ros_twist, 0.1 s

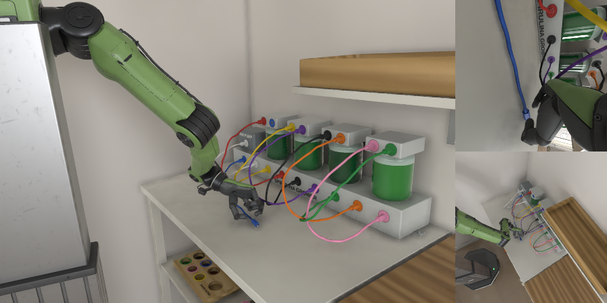R 45 -556 20, -77 -5 -63, 6 -100 1, 14, tips 18 27 106, 17 68 108, 6 44 74, -10 40 66. Base. Camera -834 -228 508, 92 -28 -28, -30 -95 -6

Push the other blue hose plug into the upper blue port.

twist: {linear: {x: -0.033, y: -0.016, z: -0.032}, angular: {x: 0.02, y: -0.02, z: -0.01}}
gripper: {position: 0.015}
thumb: {thumb_x: 0.000, thumb_y: 0.000, thumb_z: 0.000}
index: {index_x: 0.000, index_y: 0.000, index_z: 0.000}
middle: {middle_x: 0.000, middle_y: 0.000, middle_z: 0.000}
ring: {ring_x: 0.000, ring_y: 0.000, ring_z: 0.000}
cmd_vel: {linear: {x: 0.000, y: 0.000}, angular: {z: 0.00}}
